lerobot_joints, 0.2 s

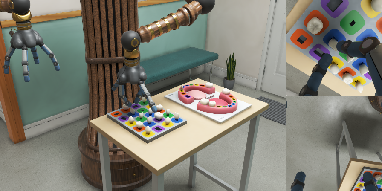R joints 74 77 -91 121 78 -96 -43, 556 -378 231, 0 0 -100, 0 100 0, 195, tips 0 -110 179, 109 0 179, 0 109 179, -109 0 179. L joints 29 78 -106 95 76 -75 12, 662 59 83, 0 0 -100, -54 84 0, 18, tips 0 19 179, 146 0 157, 0 -19 179, -146 0 157. Torso joints 410. Base. Camera 1859 -44 689, -89 11 -43, 13 99 -2
{"right_j1.pos": 74.1, "right_j2.pos": 76.6, "right_j3.pos": -91.2, "right_j4.pos": 121.2, "right_j5.pos": 77.8, "right_j6.pos": -95.8, "right_j7.pos": -43.4, "right_grip.pos": 100, "right_thumb_x.pos": 0.0, "right_thumb_y.pos": -109.6, "right_thumb_z.pos": 178.9, "right_index_x.pos": 109.4, "right_index_y.pos": 0.0, "right_index_z.pos": 179.0, "right_middle_x.pos": 0.0, "right_middle_y.pos": 109.4, "right_middle_z.pos": 179.0, "right_ring_x.pos": -109.4, "right_ring_y.pos": 0.0, "right_ring_z.pos": 179.0, "left_j1.pos": 29.1, "left_j2.pos": 77.8, "left_j3.pos": -106.0, "left_j4.pos": 94.8, "left_j5.pos": 75.9, "left_j6.pos": -75.4, "left_j7.pos": 12.1, "left_grip.pos": 9, "left_thumb_x.pos": 0.0, "left_thumb_y.pos": 19.4, "left_thumb_z.pos": 178.7, "left_index_x.pos": 146.0, "left_index_y.pos": 0.0, "left_index_z.pos": 157.3, "left_middle_x.pos": 0.3, "left_middle_y.pos": -18.7, "left_middle_z.pos": 178.9, "left_ring_x.pos": -146.0, "left_ring_y.pos": 0.0, "left_ring_z.pos": 157.3, "t1.pos": 409.6, "forward.pos": 0.0, "left.pos": 0.0, "turn_left.pos": 0.0}

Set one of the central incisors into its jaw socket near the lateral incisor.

{"right_j1.pos": 74.1, "right_j2.pos": 76.6, "right_j3.pos": -91.2, "right_j4.pos": 121.2, "right_j5.pos": 77.8, "right_j6.pos": -95.8, "right_j7.pos": -43.4, "right_grip.pos": 100, "right_thumb_x.pos": 0.0, "right_thumb_y.pos": -109.6, "right_thumb_z.pos": 178.9, "right_index_x.pos": 109.4, "right_index_y.pos": 0.0, "right_index_z.pos": 179.0, "right_middle_x.pos": 0.0, "right_middle_y.pos": 109.4, "right_middle_z.pos": 179.0, "right_ring_x.pos": -109.4, "right_ring_y.pos": 0.0, "right_ring_z.pos": 179.0, "left_j1.pos": 28.7, "left_j2.pos": 77.4, "left_j3.pos": -106.1, "left_j4.pos": 94.0, "left_j5.pos": 75.7, "left_j6.pos": -75.1, "left_j7.pos": 11.7, "left_grip.pos": 10, "left_thumb_x.pos": 0.0, "left_thumb_y.pos": 19.4, "left_thumb_z.pos": 178.7, "left_index_x.pos": 146.2, "left_index_y.pos": 0.0, "left_index_z.pos": 157.0, "left_middle_x.pos": 0.3, "left_middle_y.pos": -19.0, "left_middle_z.pos": 179.1, "left_ring_x.pos": -146.1, "left_ring_y.pos": 0.0, "left_ring_z.pos": 157.8, "t1.pos": 409.5, "forward.pos": 0.1, "left.pos": 0.0, "turn_left.pos": 0.0}
